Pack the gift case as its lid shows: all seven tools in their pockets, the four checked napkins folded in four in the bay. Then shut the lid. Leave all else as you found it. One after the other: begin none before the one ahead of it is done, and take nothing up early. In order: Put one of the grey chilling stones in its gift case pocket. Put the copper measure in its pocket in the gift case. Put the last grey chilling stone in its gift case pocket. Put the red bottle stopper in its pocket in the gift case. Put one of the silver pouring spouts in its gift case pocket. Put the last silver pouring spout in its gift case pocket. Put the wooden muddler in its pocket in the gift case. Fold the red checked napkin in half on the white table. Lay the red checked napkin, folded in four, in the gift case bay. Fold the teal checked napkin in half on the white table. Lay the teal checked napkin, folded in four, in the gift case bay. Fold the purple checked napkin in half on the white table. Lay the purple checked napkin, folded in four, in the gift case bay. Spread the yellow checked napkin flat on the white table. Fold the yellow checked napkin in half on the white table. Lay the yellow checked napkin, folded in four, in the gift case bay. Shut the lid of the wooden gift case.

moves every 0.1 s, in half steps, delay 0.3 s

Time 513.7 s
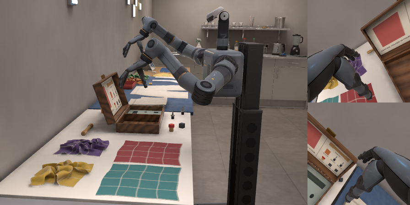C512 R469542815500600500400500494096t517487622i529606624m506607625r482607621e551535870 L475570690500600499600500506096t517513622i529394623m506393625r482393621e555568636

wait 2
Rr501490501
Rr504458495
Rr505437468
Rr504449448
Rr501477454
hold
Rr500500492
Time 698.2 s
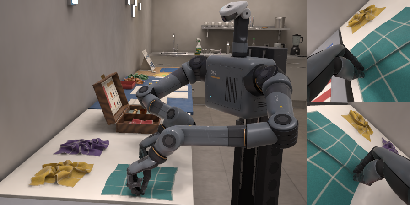C512 R495633590500600500400500509000t517536625i524550625m506551625r487540565e493581673 L489632529499600500600501490000t516464625i524450625m506450625r487459564e602576522

Rr500500497 Lr500500497
Rr500500497
R498504500 L500506498r500499497
R498492500r500501498 L500494498
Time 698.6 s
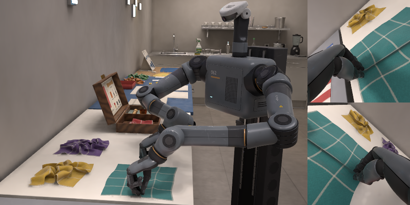C512 R495633590500600500400500509000t517537624i524551625m506551625r487540561e493581673 L489632529499600500600501490000t516463625i524449625m506451625r487459561e602576522

R498478500r500501498 L500480498r500499498
R498460500e492484499 L500460498r500499498
R500448502r500501499e488476497 L500446500
R502442502e483464494 L500442500r500499499
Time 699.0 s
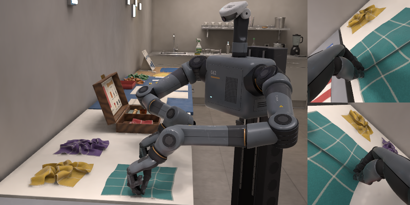C512 R495632590500600500400500509000t517537624i524551625m506551625r487541558e493581673 L489631529500600500600500491000t516463625i524449625m506451625r487458558e603576522

R500444502r500501499e481454492 L500442500
R498446500r500501499e481448492 L500444498
R500446502e481446494 L502444500500498498500
R501446506502494500500e482442502 L509446505500496498500
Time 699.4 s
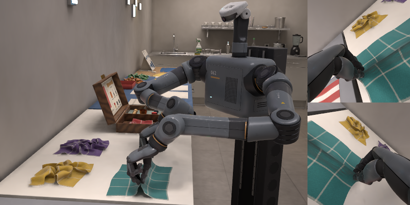C512 R495621590500600500400500509000t517537624i524551625m506551625r487542557e490576673 L489620529499600500600501491000t516463625i524449625m506451625r486457556e603572520

R499450512502490500500e483440512 L519450510500492500500
R500460518502486500500e484440524 L530460517500486500500
R502474522500482500500e487448535 L538474522500482500500
R500478524500480500500e492458541 L541478524500482500500
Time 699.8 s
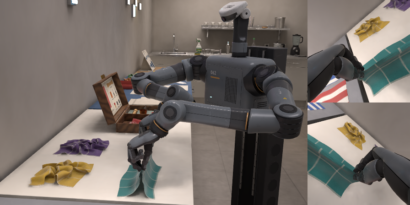C512 R495609591500600500400500506000t517537624i524551625m506551625r486543556e486564672 L490608529500600500600500493000t516463625i524449625m506451625r486457556e603567518

R500480524500480500500 L543480524500482498500
R500480522502480498500 L543482524500480498500
R500482520502482498500 L541482524500480498500
R500484520500482500500 L541484526500480498500
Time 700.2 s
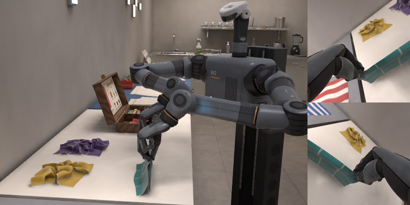C512 R495603595499600500400499493000t517537624i524551625m506551625r486543556e483553679 L498602534499600500600501506000t516463625i524449625m506451625r486457556e610565517

R498488518500480500500 L539488526500482500500
R497492514500480500500 L539492524500482500500
R497494512500480500500 L537494527502480498500e518490498
R499496512500480500500 L537496527502480498500
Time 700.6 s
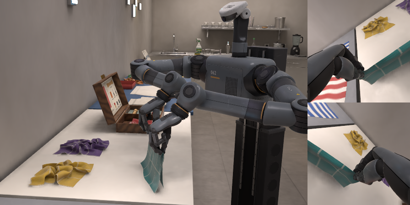C512 R495600600500600500402500479000t516537624i524551625m506551625r486543556e483549687 L507599539500600500598500521000t516463625i524449625m506451625r486457556e617563516

R497496512500482500500 L537498527500482498500
R499496510500482500500e509526533 L537498527500482500500
R499496510498482500500e517582534 L535498527500482500500e508508503
R499496508498484500500e523600526 L528496523500486498500e496566517
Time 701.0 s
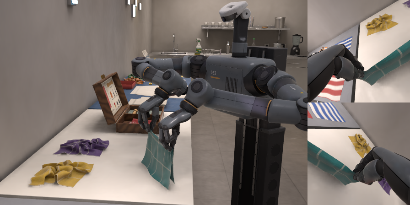C512 R494599603500600500407500463000t516537624i524551625m506551625r486543556e485547697 L516597546500600500593500536000t516463625i524449625m506452625r486457556e622561516

R497498508500488500500e524588516 L518496522498490500500e480640546
R495498507500490500500e523572512 L517496512498488500500e470678581
R497498506500492500500e521558510 L519498506500488500500e467658596
R499498506500494500500e517542506 L517500506500490498500e470612587
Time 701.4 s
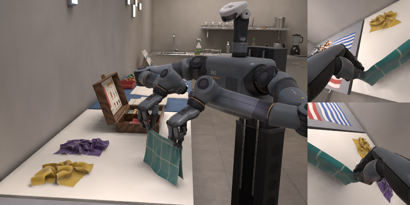C512 R494598604500600500412500453000t516537624i524551625m506551625r486543556e488560702 L521597550499600500589501545000t516463625i524449625m506452625r486457556e623566518

Re510522503 L511500505e479558552
hold
R498500500500500502500
hold
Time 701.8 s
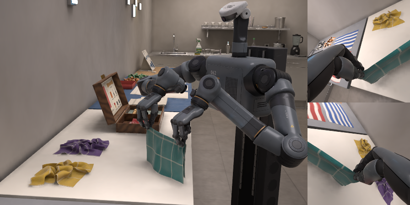C512 R494598606501600500414501448000t516537624i524551625m506551625r486543556e492573704 L525596553499600500585501552000t516463625i524449625m506452625r486457556e616600537

R500500500
hold
hold
hold
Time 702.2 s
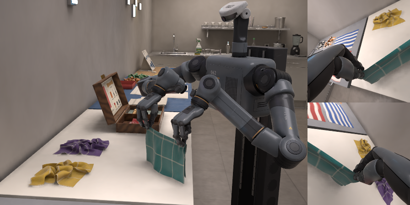C512 R493598606500600500415500448000t516537624i524551625m506551625r486543556e492573704 L525597553500600500585500552000t516463625i524449625m506452625r486457556e616600537

hold
hold
hold
hold
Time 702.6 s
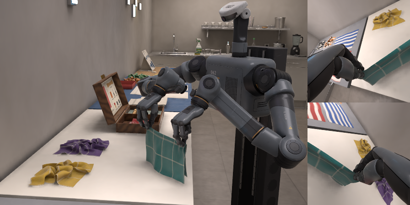C512 R493598605500600500414500448000t516537624i524551625m506551625r486543556e492573704 L525597553500600500585500552000t516463625i524449625m506452625r486457556e616600537

hold
hold
hold
hold
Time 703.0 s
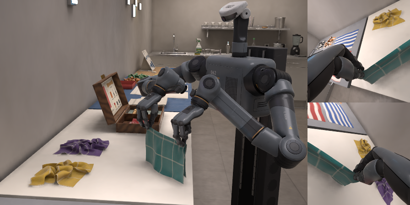C512 R493598606500600500414500448000t516537624i524551625m506551625r486543556e492573704 L525597553500600500585500552000t516463625i524449625m506452625r486457556e616600537

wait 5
R494494497 L493494495
R485488493 L487488491
R475490486 L476492484
R468500481 L468500479
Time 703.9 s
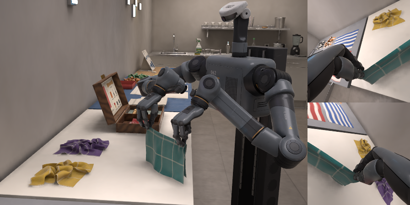C512 R493598606500600500414500448000t516537624i524551625m506551625r486543556e492573704 L525597553500600500585500552000t516463625i524449625m506452625r486457556e616600537

R466510479 L464508477
R466514479 L466514479
R466516479 L466516479
R466518479 L466516479
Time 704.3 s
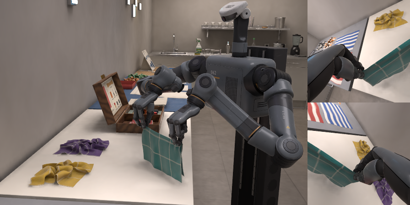C512 R489596603500600500414500448000t516537624i524551625m506551625r486543556e491572701 L520595550500600500585500552000t516463625i524449625m506452625r486457556e612599536

R466518479 L466518479
R466518479 L466520479
R468522481 L468522481
R470526481 L470524483
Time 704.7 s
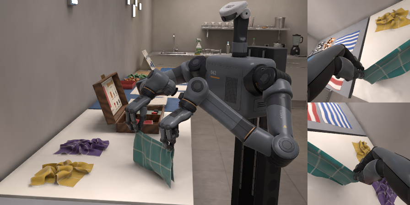C512 R480600598500600500414500448000t516537624i524551625m506551625r486543556e491573698 L512599545500600500586500552000t516463625i524449625m506452625r486457556e608598536

R474528482 L472528483
R474530484 L474530484
R476532484 L474532484
R476534484 L474532484
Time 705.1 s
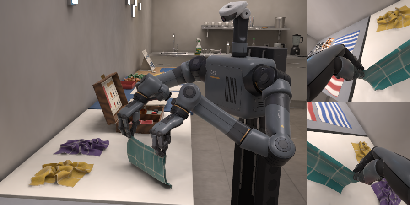C512 R474604594500600500414500448000t516537624i524551625m506551625r486543556e491574696 L506603541500600500585500552000t516463625i524449625m506452625r486457556e606598536

R474532484 L474532484
R474532484e499502488 L477532486
R476532484 L477532486
R476530484 L475532486
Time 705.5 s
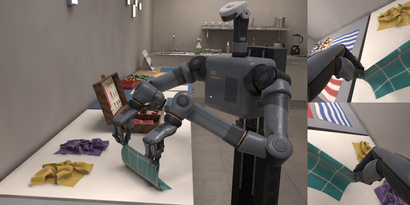C512 R469611591500600500414500448000t516537624i524551625m506551625r486543556e491576693 L500610538500600500586500552000t516463625i524449625m506452625r486457556e604598537

R477532486 L475532486
R476532484 L475532486
R476532484 L476530484
R474530484 L476530484
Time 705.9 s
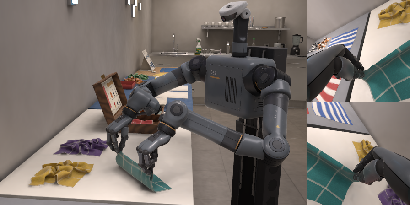C512 R464618587500600500414500448000t516537624i524551625m506551625r486543556e491578690 L495617534500600500586500552000t516463625i524449625m506452625r486457556e602598538

R474528484 L474530484
R472526483 L472526485
R472522483 L472522485
R474518484 L474518484
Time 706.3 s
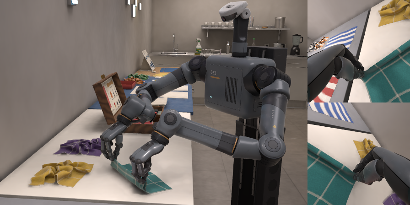C512 R458625584500600500414500448000t516537624i524551625m506551625r486543556e492580687 L490624531500600500586500552000t516463625i524449625m506452625r486457556e599599539

R481514488 L479514488
R487508491 L485508491
R494504497 L493504495
hold
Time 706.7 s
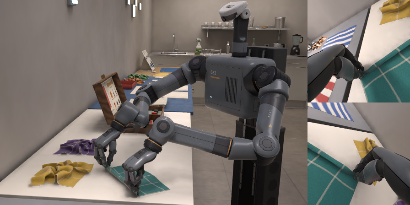C512 R452630580500600500414500448000t516537624i524551625m506551625r486543556e492581682 L484629528500600500586500552000t516463625i524449625m506452625r486457556e594598540

hold
hold
Rt504526489i499486494m500490494r500500501 Lt504471488i499514494m500510493r500500501
Rt502512495i500498498m500500497r500499504 Lt502486494i500502499m500499497r500502504
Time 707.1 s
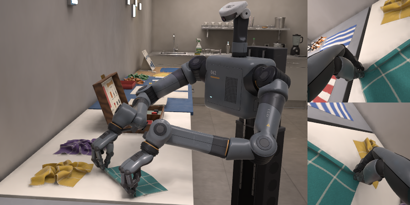C512 R450631579500600500414500448000t516537624i524551625m506551625r486543556e492581680 L482630526500600500586500552000t516463625i524449625m506452625r486457556e593598540

Rt501496499i501511500m500512500r500497507 Lt501504498i501489499m500485500r500501505
Rt501489500i501515500m500515500r500499506 Lt500511499i501486499m500484500r500503507
Rt501486500i501516499m500515500r500500506 Lt500514500i501487499m500484501r500502507
Rt500491500i501508500m500507500r500500504 Lt500509500i501491500m500492500r500501505
Lt500503500i500497500m500498500
